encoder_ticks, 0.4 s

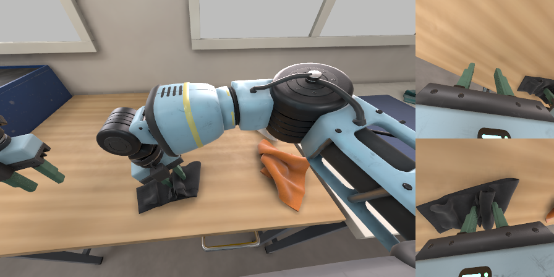R joints 133 -9 -102 83 101 -96 71, 434 66 836, 1 -31 -95, 33 -90 29, 32. L joints 119 75 -72 121 -84 102 -116, 421 367 903, -1 -1 -100, 30 -96 0, 45. Torso joints 311. Base. Head -6 46. Camera 224 -8 1213, 69 -7 -72, -10 -99 0
3556,1949,890,2992,3192,956,2850,32,3397,2899,1225,3426,1095,3207,728,45,311,0,0,2048,1982,2568

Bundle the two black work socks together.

3561,1956,902,2996,3197,955,2847,32,3397,2899,1226,3426,1095,3207,728,45,311,0,0,2048,1983,2567
